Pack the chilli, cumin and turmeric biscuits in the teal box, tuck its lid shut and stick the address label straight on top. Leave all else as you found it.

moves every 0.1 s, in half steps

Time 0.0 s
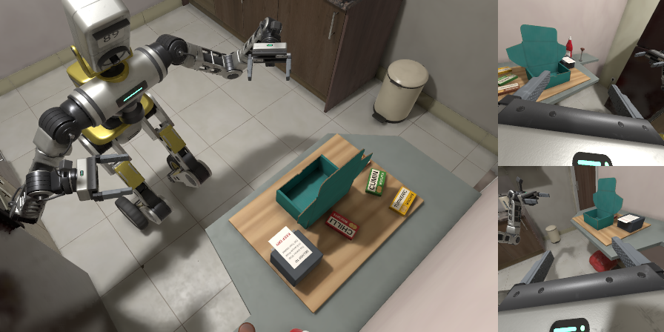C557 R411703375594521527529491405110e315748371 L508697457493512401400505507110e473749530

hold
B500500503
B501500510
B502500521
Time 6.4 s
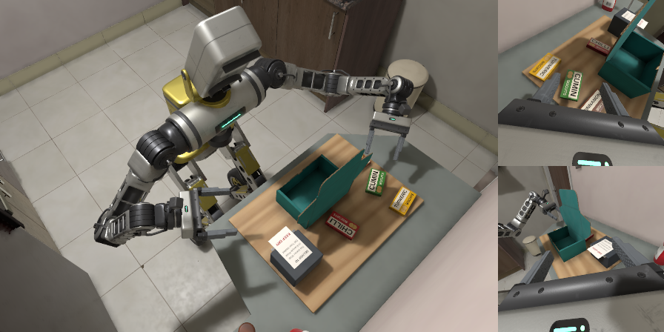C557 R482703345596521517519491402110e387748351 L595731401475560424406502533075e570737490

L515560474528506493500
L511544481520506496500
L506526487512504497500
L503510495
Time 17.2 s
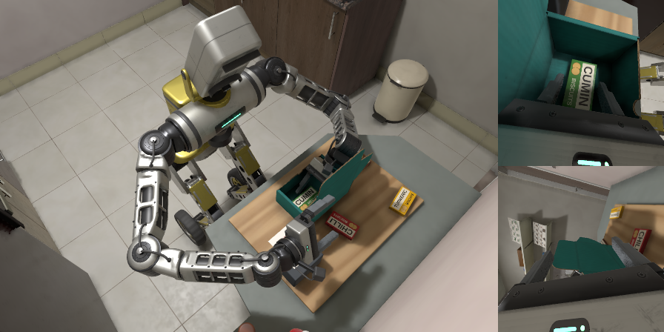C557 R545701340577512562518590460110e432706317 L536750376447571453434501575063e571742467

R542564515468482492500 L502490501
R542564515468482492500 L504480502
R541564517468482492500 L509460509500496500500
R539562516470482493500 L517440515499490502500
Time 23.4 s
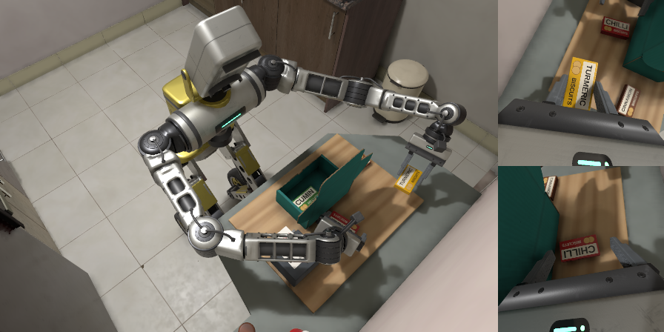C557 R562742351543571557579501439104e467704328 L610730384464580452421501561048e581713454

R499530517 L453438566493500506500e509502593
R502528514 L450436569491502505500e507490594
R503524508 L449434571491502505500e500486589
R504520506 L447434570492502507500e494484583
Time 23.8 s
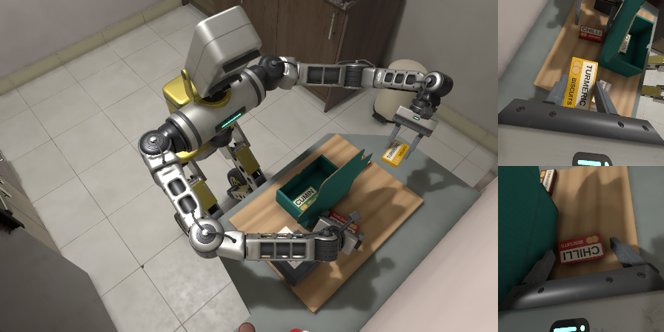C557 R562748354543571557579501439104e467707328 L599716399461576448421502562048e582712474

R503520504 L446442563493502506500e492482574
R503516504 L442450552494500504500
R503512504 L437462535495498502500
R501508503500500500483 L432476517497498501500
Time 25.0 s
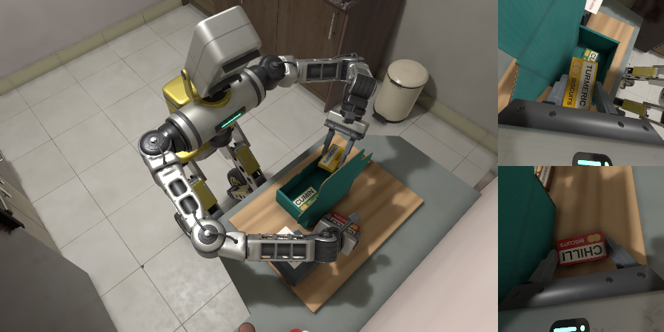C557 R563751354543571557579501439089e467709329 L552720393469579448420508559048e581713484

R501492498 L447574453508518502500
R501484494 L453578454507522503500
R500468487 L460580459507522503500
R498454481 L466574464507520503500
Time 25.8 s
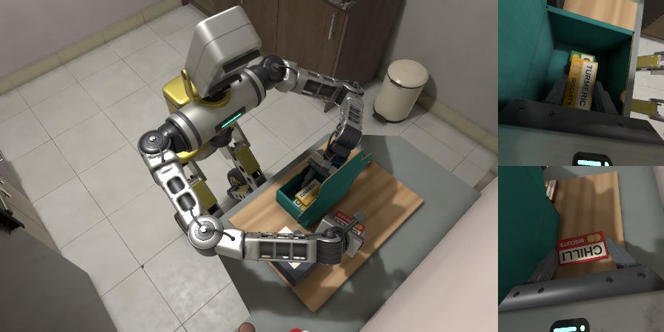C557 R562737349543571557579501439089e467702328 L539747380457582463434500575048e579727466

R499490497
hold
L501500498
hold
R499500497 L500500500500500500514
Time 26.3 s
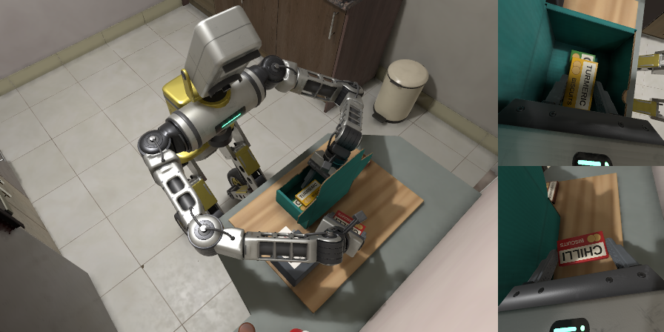C557 R562736349543571557579501439089e467702328 L539747380456582463435500576048e579728467

R491496491500504500500
R478488481500508500500
R458476463500512500500
R441468448500516500500
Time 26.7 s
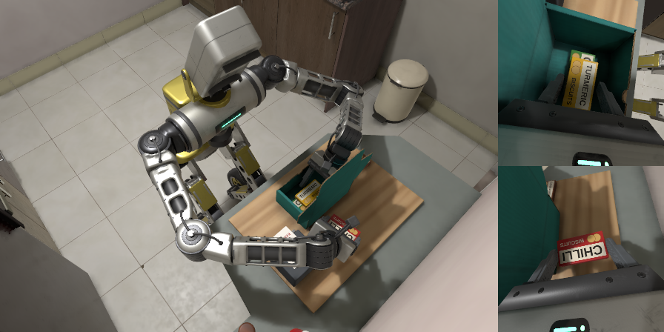C557 R555733343547571553575501434089e461700325 L539747380456582463435500576062e579728467

R431464439500520500500
R428462437500522500500e409478473
R428460437500520500500e415478480
R426462441500520500500e418482486 L500498500
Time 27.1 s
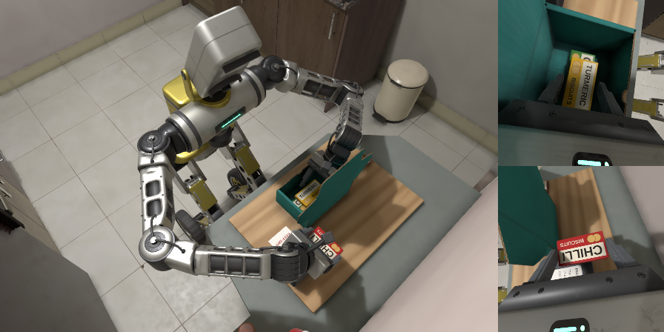C557 R540724329555570545563500423089e442696318 L539747380456582463435500576062e579728467

R427466453500522500500e416484491 L502492501
R430474471500524500500 L504482502
R432478495500524500500 L506462505499496497500
R433486515502524501500 L510448511497492496500
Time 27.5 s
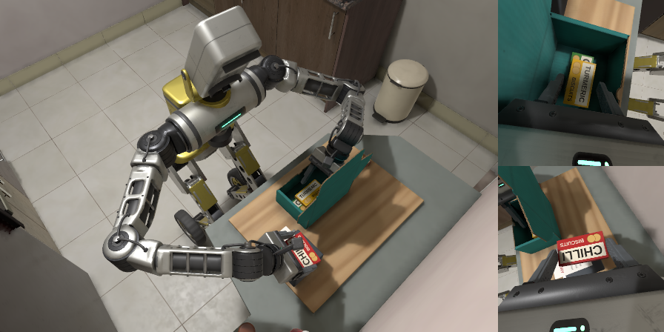C557 R524719324562570534548500412089e422694318 L540741381458582461433501574062e579726466

R436492536500526500500 L520434518494486493500
R438496557499528502500 L528426524491480491500
R440500571499528502500 L534422531488474488500
R446504576502528501500 L537420533488472488500
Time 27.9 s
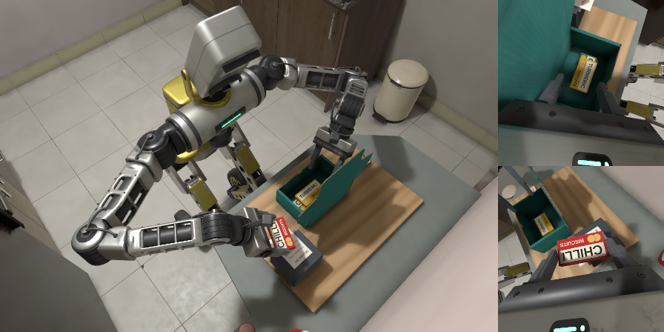C557 R511718337568571519528499404089e404692321 L547725387472581449422512562062e581718473

R463504578502528501500 L542420533490472489500
R481504577502528501500 L545424530493474492500
R505506575502526501500e529474494 L552428526495480496500
R526506572502524501500e567462485 L557432520499486502500
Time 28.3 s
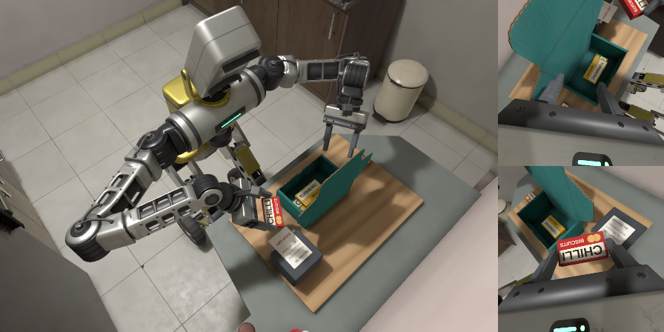C557 R509719353571570506508500400089e402689322 L557708393485580442414518547062e582710480

R550504568502524501500e603450482 L563440512504494506500
R566504566502524501500e634448488 L569448504506500510500
R575504566500524500500 L577456492510508511500
R578504565500524500500 L579462482510516511474e507466448
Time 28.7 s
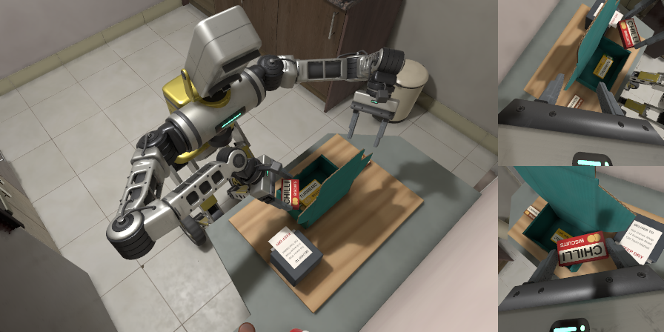C557 R523720368570571493490499400089e429679320 L573697393477582447414509550062e583704475

R577504563503524499500 L580470471508520511500
R572506558503524499500 L581474465507522508500e499436446
R559512548500526500500 L574478460506524505500e493422444
R547518537500526500500 L568478463504522502500e486424440
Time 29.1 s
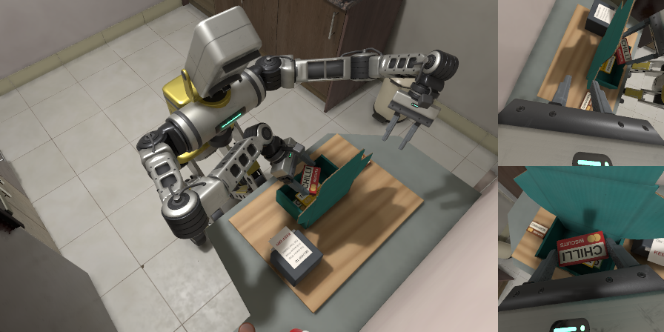C557 R536722378568571481474500404089e459673329 L588692387465582456422501562036e583692462

R535524525501528498500 L551488471503518499500
R524532514501530498500 L536492479501512498500
R512540503500532500500 L519498487
R503546493500534500500 L507500494
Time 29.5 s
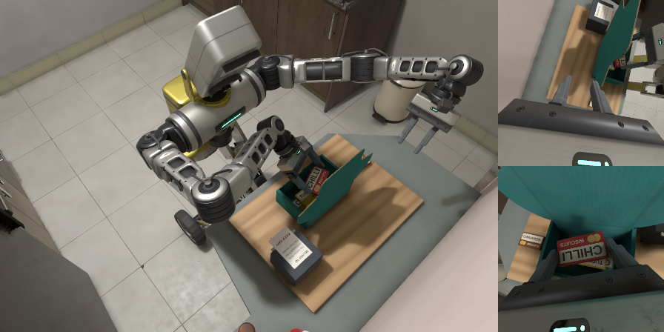C557 R542730382561570465450500414089e473674339 L596690382461583460429500570036e580683452

R499548488500534500500
R497546488500530500500 L500500500500500500500
R495542491500522500500e526516521
R498538495500514500500 L500500500
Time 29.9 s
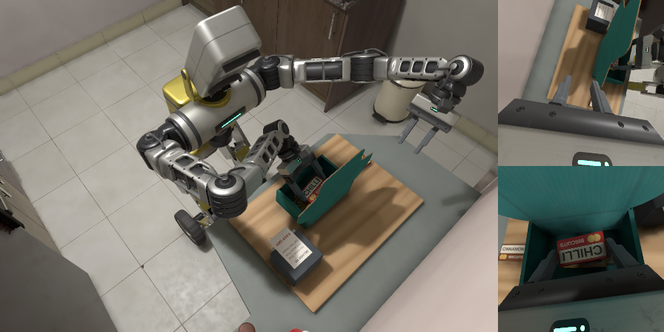C557 R541739379553570453433501425089e480679344 L596690382461583460429500570036e580683452

R499526497500508500500
R498516499
R500508500
R500504500
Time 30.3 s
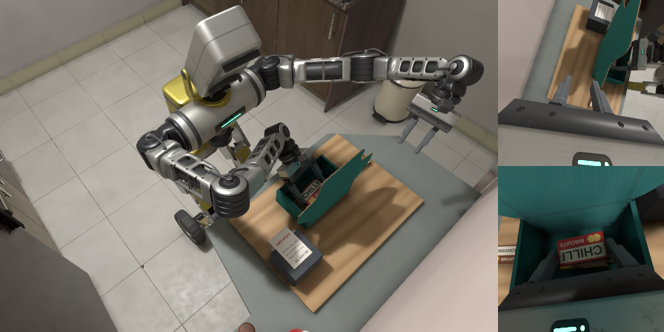C557 R541743379552570452432501427089e482681345 L596690382461583460429500570036e580683452

hold
hold
R500500500499500502515
hold
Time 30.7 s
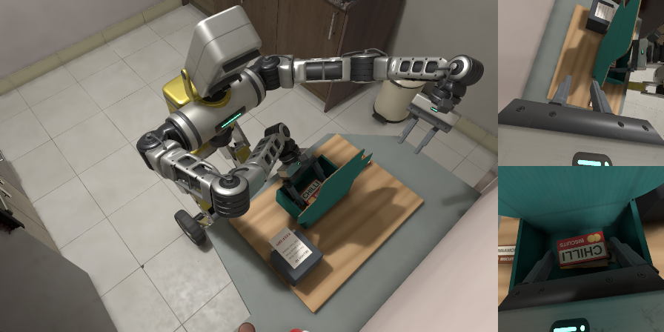C557 R541743379552571452432500427104e482681345 L596690382461583460429500570036e580683452

R500500500500500500500
hold
R500496500
R499488502
R496476503
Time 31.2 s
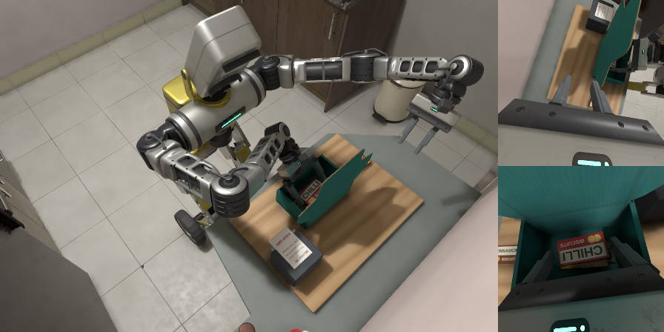C557 R541742379552570452432500427104e482680345 L596690382461583460429500570036e580683452

R493458501500496500500
R490442498502488501500
R488432492503480499500
R485426489503472499500
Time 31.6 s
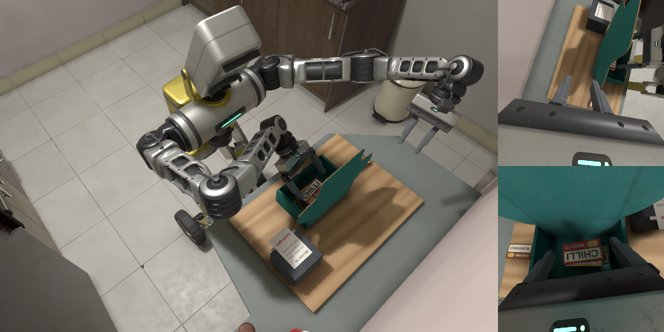C557 R539730379556571457438501422104e475675340 L596690382461583460429500570036e580683452

R483424485504466500500
R482422483504464500500e414478453
R483422481504464500500e413484459
R482422483504464500500e418496464
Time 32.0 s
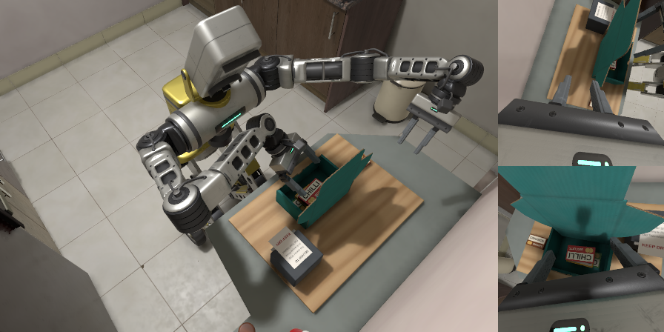C557 R535713375565572475461504408104e458670330 L596690382461583460429500570036e580683452

R482424483504464500500e424502469
R483426479503464499500
R486432474503464499500
R489444466503464499500
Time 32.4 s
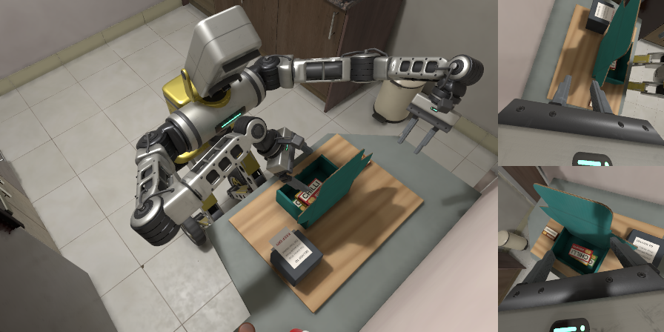C557 R532697371569572496487507401104e442672324 L596690382461583460429500570036e580683452

R495456454502464496500
R501468441502464496500
R505480429500464496500
R510492423499464493500
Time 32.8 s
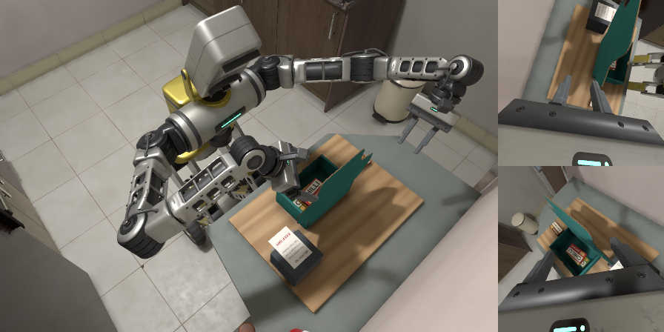C557 R531689358569570516514508401104e434680320 L596690382461583460428500570036e580683452

R517500417500464491500
R523504422499464493500
R531508435497464492500
R538508452498464490500
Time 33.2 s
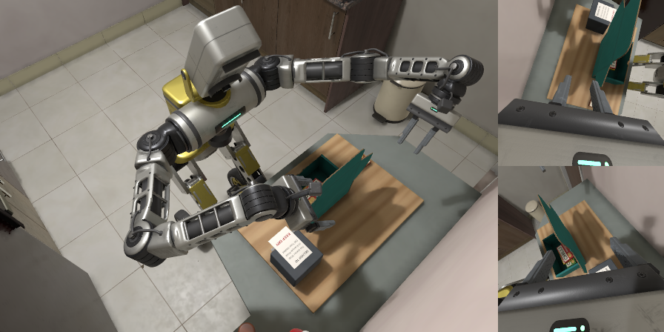C557 R535689343567567532537507407104e437689318 L596690382461583460428500570036e580683452

R547508467498464490500
R552508483498466490460
R557508496497468492460
R554506503497472492460
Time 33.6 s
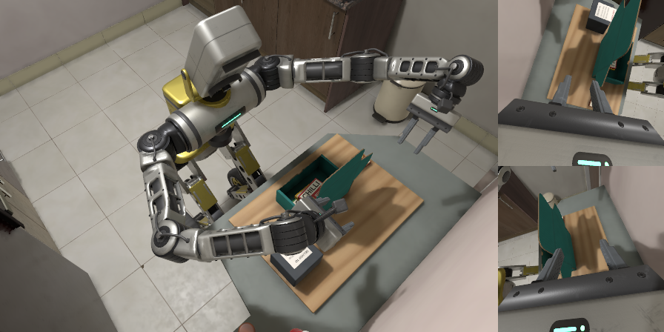C557 R547692337559563551563503423064e452691322 L596690382461583460428500570036e580683452

R539504507498480495472
R522504504499490497500
R511502501499496497500
hold
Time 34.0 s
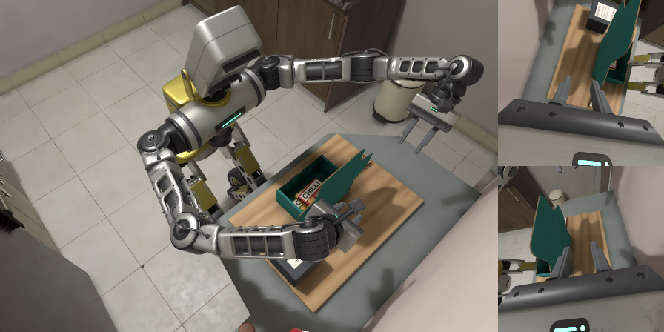C557 R553692338555561556571500430036e460691325 L596690382461583460429500570036e580683452

hold
hold
hold
B497500499
B486500493
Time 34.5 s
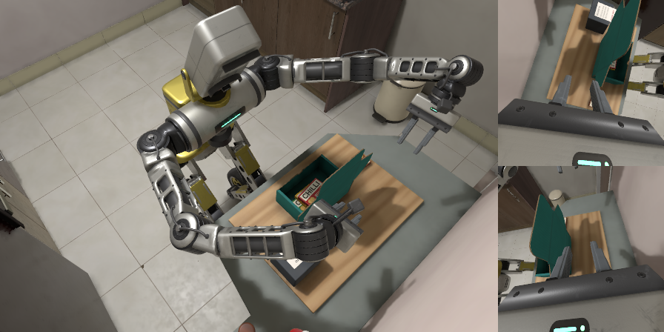C557 R553693338555561556571500430036e460691326 L596690382461583460429500570036e580683452

B470500486
B457501480
B454501478
L500500500 B460501480
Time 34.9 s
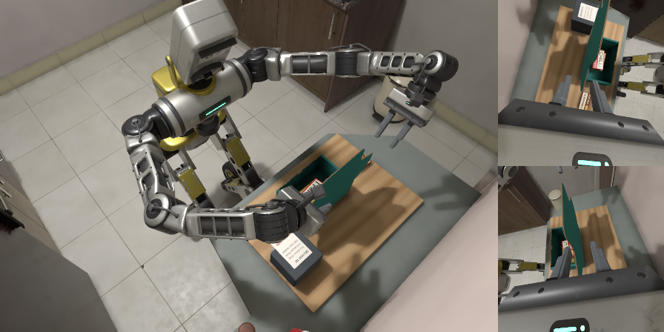C557 R536692346558561553567500426036e443691338 L582690387459583462433500574036e570683457

B473500487
L503502499
hold
hold
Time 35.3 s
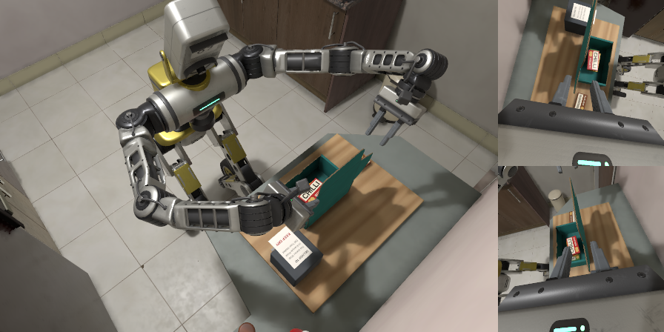C557 R530693349560561552565500424036e436691343 L577690389458583463434500575036e565683460

hold
hold
hold
hold
R500504500 L500504500
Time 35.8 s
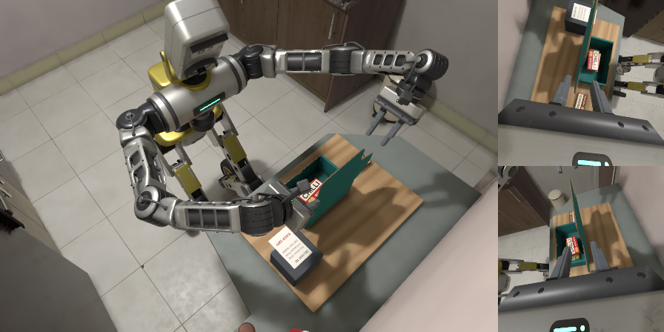C557 R530692349560561552565500424036e436691343 L576690389458583463434500575036e566683460

R500516500e500516500 L500516500e500516500
R500532500e500532500 L500532500e500532500
R500544500e500542500 L500544500e500542500
R500550500e498548499 L500550500e503548504
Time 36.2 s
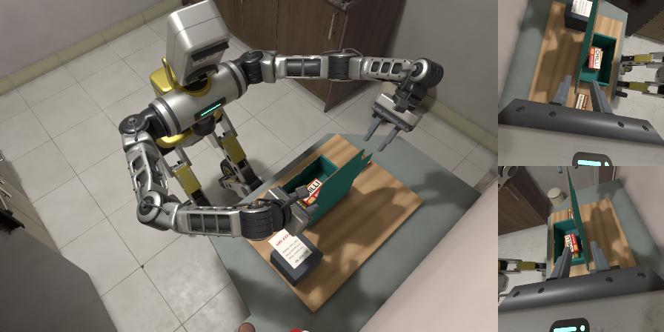C557 R530699349560561552565500424036e436697343 L576696389458583463434500575036e566689460

R500550500e498548499 L500550500e503548504
R500544500e498542499 L500544500e500544500
R500542500e500542500 L500542500e500542500
R500536500e500538500 L500538500e500538500
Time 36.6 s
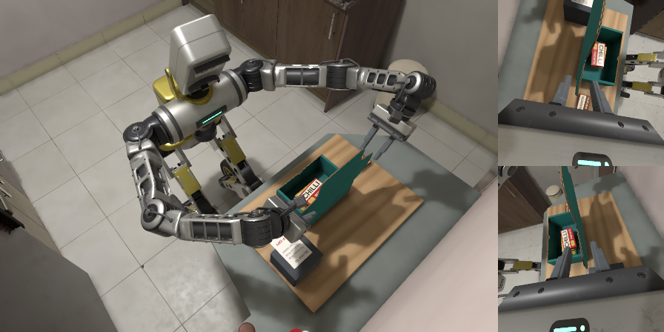C557 R530710349560561552565500424036e436707343 L576708389458583463434500575036e566700460

R500536500e500536500 L500538500e500538500
R500538500e500538500 L500538500e500540500
R501536498e500536500 L500534500e498536499
R500536500e500536500 L500536500e498534499
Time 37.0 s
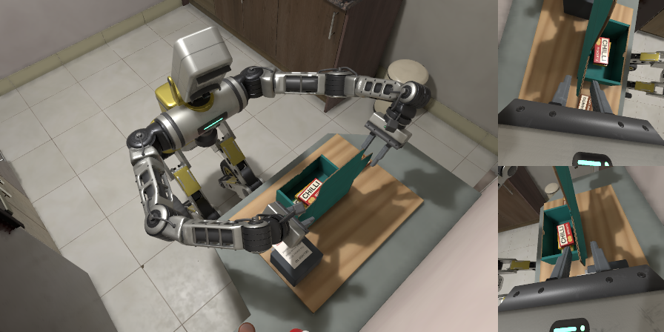C557 R530718349560561552565500424036e436715343 L576715389458583463434500575036e566708460

R500538500e502540501 L500538500e498538499
R500534500e502538501 L500534500e497536496
R500520500e504526502 L500520500e496526494
Le497510496
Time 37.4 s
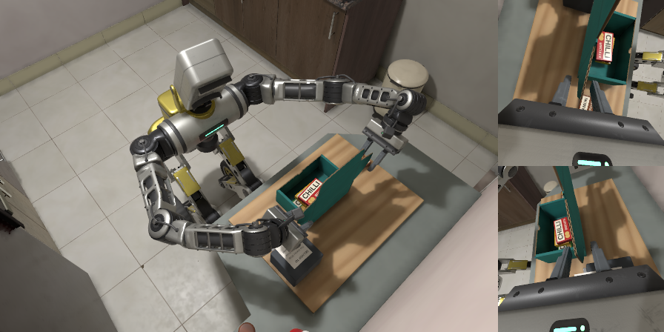C557 R530724349560561552565500424036e436722343 L577721389458583463434500575036e565715460

R500502500 L500500500
hold
L500502500
hold
L500502500
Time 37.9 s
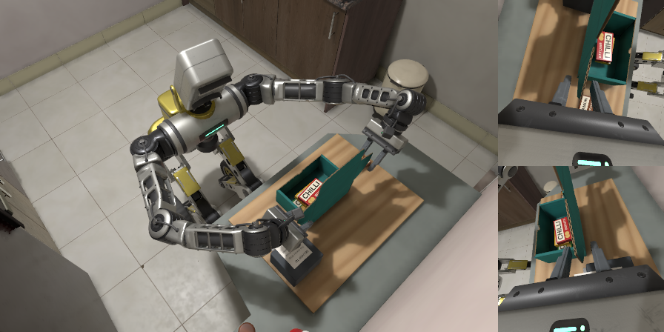C557 R530724349560561552565500424036e437723343 L576721389458583463434500575036e565715460

L500504500
R497502501 L498504499
L498504499e501494507
R498502499 L498504499e501494507
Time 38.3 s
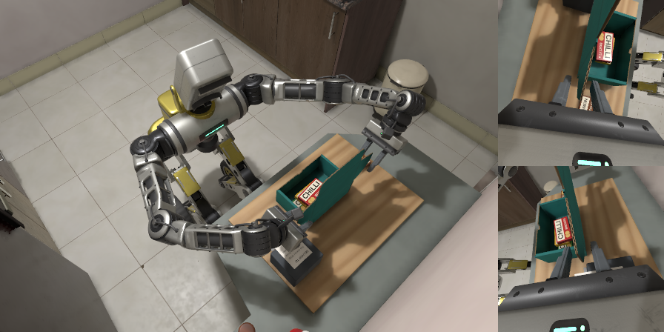C557 R530725349560561552565500424036e436723343 L576722389458583463434500575036e566715460

R500502500 Le501498503
L498502499500502500500
hold
R500500500500500500464 L500500500500500500464
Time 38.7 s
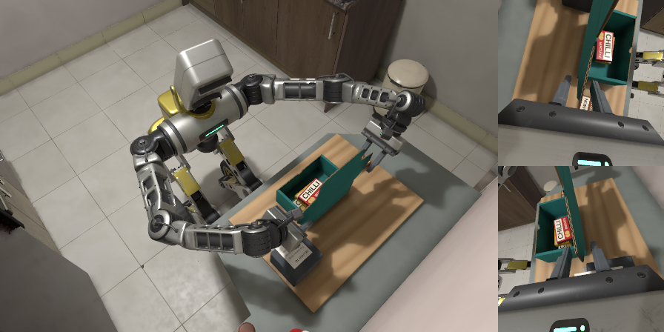C557 R530725349560561552565500424036e436723343 L576722389458583464435500576036e566715461

hold
hold
hold
hold
hold
